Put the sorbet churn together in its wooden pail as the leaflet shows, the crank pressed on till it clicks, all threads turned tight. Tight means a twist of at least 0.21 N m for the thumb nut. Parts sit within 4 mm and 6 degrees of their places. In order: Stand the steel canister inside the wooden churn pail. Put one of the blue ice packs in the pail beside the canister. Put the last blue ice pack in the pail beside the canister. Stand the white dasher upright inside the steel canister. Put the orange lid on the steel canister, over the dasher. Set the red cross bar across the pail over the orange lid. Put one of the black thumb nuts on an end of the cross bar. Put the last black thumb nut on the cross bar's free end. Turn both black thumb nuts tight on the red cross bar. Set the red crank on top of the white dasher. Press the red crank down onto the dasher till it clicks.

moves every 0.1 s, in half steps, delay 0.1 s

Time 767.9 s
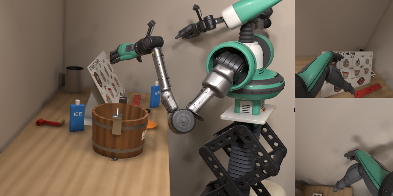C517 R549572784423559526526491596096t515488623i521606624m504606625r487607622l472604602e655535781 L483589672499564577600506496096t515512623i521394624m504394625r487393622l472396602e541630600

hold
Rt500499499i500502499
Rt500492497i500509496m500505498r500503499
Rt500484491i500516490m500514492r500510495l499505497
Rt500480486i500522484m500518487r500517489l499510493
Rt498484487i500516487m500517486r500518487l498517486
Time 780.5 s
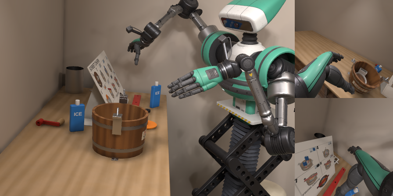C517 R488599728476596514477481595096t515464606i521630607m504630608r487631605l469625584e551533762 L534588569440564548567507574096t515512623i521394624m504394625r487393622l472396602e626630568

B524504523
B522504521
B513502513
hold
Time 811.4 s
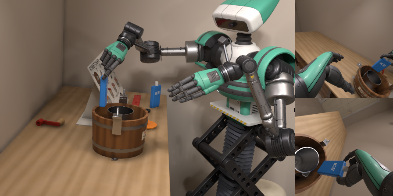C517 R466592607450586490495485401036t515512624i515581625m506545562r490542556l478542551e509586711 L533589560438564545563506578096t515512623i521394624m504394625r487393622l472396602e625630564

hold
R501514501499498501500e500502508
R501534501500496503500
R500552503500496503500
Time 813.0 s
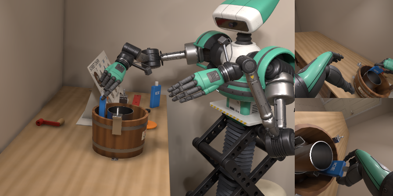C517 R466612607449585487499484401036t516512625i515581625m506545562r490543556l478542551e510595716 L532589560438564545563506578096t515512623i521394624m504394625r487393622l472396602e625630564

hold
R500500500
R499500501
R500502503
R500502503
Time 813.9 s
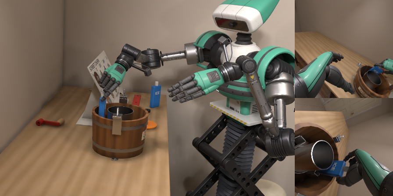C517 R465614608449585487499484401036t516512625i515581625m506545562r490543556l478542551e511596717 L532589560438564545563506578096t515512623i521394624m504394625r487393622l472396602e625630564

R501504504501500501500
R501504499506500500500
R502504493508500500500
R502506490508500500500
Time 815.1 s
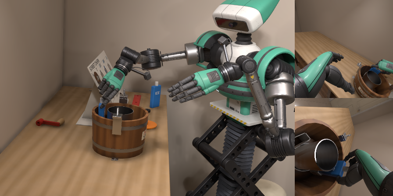C517 R465619605449586497499496400036t515512625i515581625m506545562r490543556l478542551e511595709 L532589560438564545563506578096t515512623i521394624m504394625r487393622l472396602e625630564

R500510497504500499500
R501512499
R501510499
R500512500
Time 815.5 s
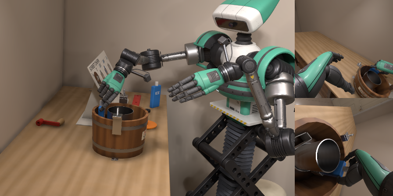C517 R465621605449586499499498400036t515512625i515581625m506545562r490543556l478542551e511595708 L532589560438564545563506578096t515512623i521394624m504394625r487393622l472396602e625630564

R500510500
R501512501
R501510501
R500510500
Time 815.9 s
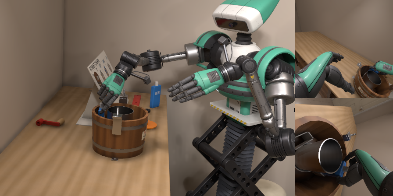C517 R465624605449586499499498400036t515512625i515581625m506545562r490543556l478542551e511596708 L533589560438564545563506578096t515512623i521394624m504394625r487393622l472396602e625630564

R500510500
R500510500
R500510500
R500510500
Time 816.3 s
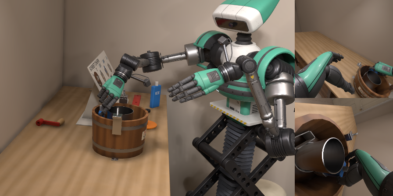C517 R465626605449586499499498400036t515512625i515581625m506545562r490543556l478542551e511597709 L533589560438564545563506578096t515512623i521394624m504394625r487393622l472396602e625630564

R501512501e498500504
R501512501e498498504
R500508500
R500498500
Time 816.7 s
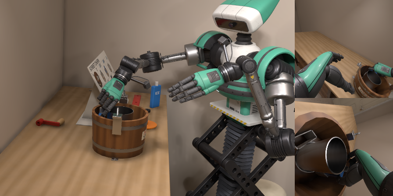C517 R465629604449586499499498400036t515512624i515581625m506545562r490543556l478542551e511598709 L533589560438564545563506578096t515512623i521394624m504394625r487393622l472396602e625630564

hold
hold
hold
hold
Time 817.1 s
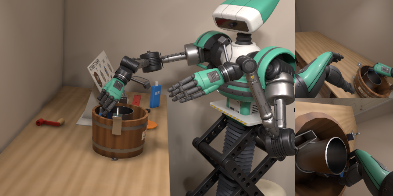C517 R465629604449586499499498400036t515512624i515581625m506545562r490543556l478542551e511597709 L533589560438564545563506578096t515512623i521394624m504394625r487393622l472396602e625630564

hold
R499500501t501518497i501481497
Rt501509499i501491499 L500500500
Rt499500500i501500500
Rt500499500i501501500
R500498500t500498500i500501500
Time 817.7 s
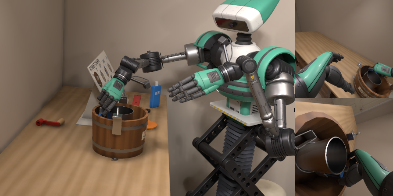C517 R465629604449586499499498400037t515511624i515582625m506545562r490543556l478542551e511597709 L533589560438564545563506578096t515512623i521394624m504394625r487393622l472396602e625630564

R500488500t500498500i500501500
R500472500t500498500i500502500
R501454501
R501444501m500499502r500499501l500499501
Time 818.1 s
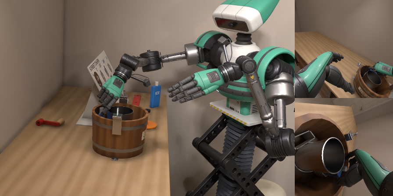C517 R465624605449586499499498400042t515508624i516585625m506545562r490543556l478542551e511596709 L532589560438564545563506578096t515512623i521394624m504394625r487393622l472396602e625630564

R500446500m500499506r500499502l500500503
R500456500r500498506l500499504
R500476500m500500506r500499504l501497504
Ri499500500m500500506l501498505
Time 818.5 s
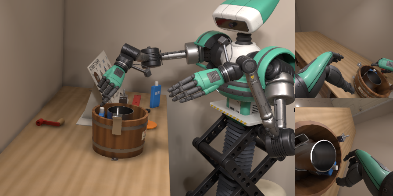C517 R465615605449586499499498400042t515508624i516585625m506544569r490541561l478540555e510592708 L533589560438564545563506578096t515512623i521394624m504394625r487393622l472396602e625630564

R500498500r500498503
Rm500500503r500498503
Rr500499503l501500502
L506500489
Rm500500501r500501501 L516498471
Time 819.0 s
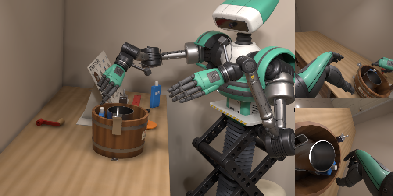C517 R465615605449586499499498400042t515508624i515585625m506544573r490539564l479539559e510592708 L532589560438564545563506578096t515512623i521394624m504394625r487393622l472396602e625630564

Rr500501501 L527498450
Rr500501501 L534500434
L534500432
Rr500500501 L528500440
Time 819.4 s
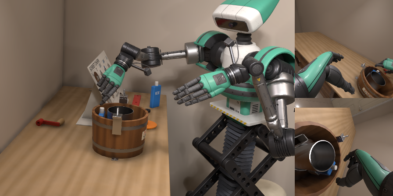C517 R465615605449586499499498400042t515508624i515585625m506544574r490540565l479539560e510592708 L537589551438564545563506578096t515512623i521394624m504394625r487393622l472396602e628630563

L519498459
L509500480
hold
hold
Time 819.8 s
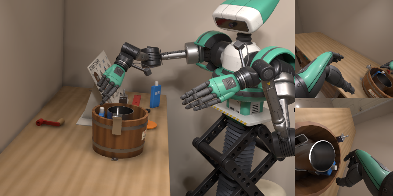C517 R465615605449586499499498400042t515508624i515585625m506544574r490540566l479539560e510592708 L541589542438564545563506577096t515512623i521394624m504394625r487393622l472396602e630629563

L501498501
hold
R501490499 L501492501
R503478500499500501500e507494496 L501480501e504480499
R501464501e513484493 L501466501e508464500
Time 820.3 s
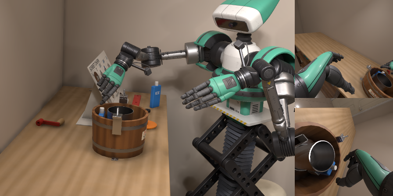C517 R465614604449586499499498400042t515508624i515585625m506544574r490540566l479539560e510592708 L541588542438564545563506578096t515512623i521394624m504394625r487393622l472396602e630629562

R501454501e517470492 L503454500499500501500e511450503
R501448501e516464491 L503448500e510446502
R501440501e514458489 L501440501e507440496
R499448501e514458492 L500446500e506444497
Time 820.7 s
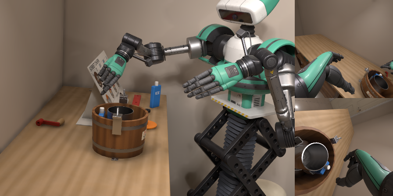C517 R466604605449586498499497400042t515508624i515585625m506544574r490540566l479539560e513587706 L542578542437564545563507578096t515512623i521394624m504394625r487393622l472396602e631620562

R500456500e513460493 L500456500e507450502
R500458500e511460495 L499458501e507454504
R500456500e511458495 L499456501e506452503
R500456500e511458495 L500454500e506452503
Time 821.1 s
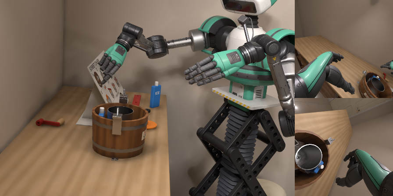C517 R465594605449586498499498400042t515508624i515585625m506544574r490540566l479539560e515578705 L542568542438564545563507577096t515512623i521394624m504394625r487393622l472396602e632609562

R500456500e510458493 L500456500e506452503
R500456500e509458495 L499456499e506452503
R500458500e509460495 L499458499e506452503
R500458500e509460495 L500458500e506454503
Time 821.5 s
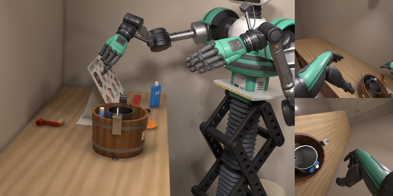C517 R466585605449586498499498400042t515508624i515585625m506544574r490540566l479539560e517570704 L541559542437564545563507578096t515512623i521394624m504394625r487393622l472396602e633599562

R500458500e509460495 L500456500e504454502
R500458500e509460495 L500456500e504454502
R500458500e509460495 L500456500e504452502
R500456500e507460493 L500458500e506452500
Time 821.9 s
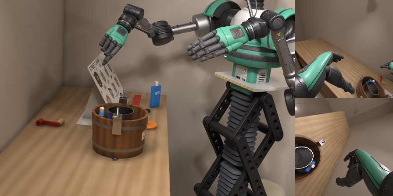C517 R465576605449586498499498400042t515508624i515585625m506544574r490540566l479539560e519561703 L541550542438564545563507577096t515512623i521394624m504394625r487393622l472396602e634589563

R499460501e507464493 L500460500e507454502
R499470501e509470495 L500470500501500499500e508460506
R500482500e509482495 L500482500e507472504
Re504496496
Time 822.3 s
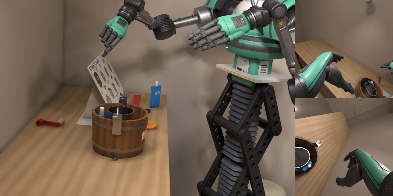C517 R465568605449586498499498400042t515508624i515585625m506544574r490540566l479539560e521553701 L541542542438564545563506578096t515512623i521394624m504394625r487393622l472396602e636578563

hold
hold
hold
L500496500
